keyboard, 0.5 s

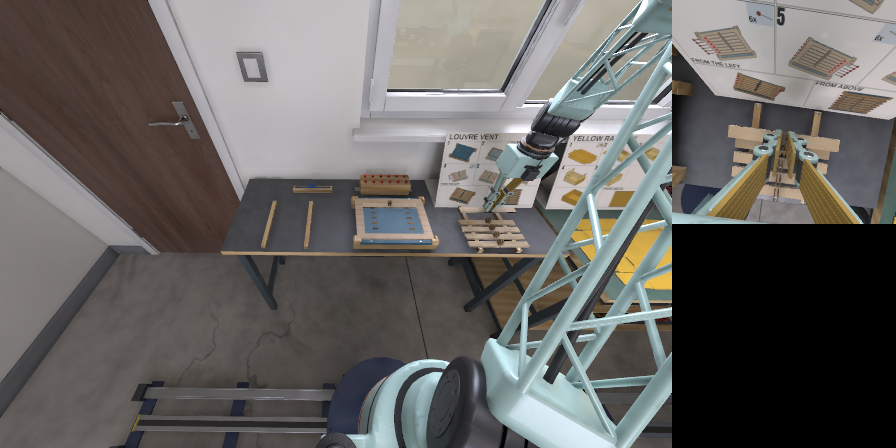R 603 623 615, 0 100 1, 100 0 -1, 10. Base. Head 0 50. Camera 707, 0 77 64, 100 0 0

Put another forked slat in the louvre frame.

> a107 r23 w2 x10
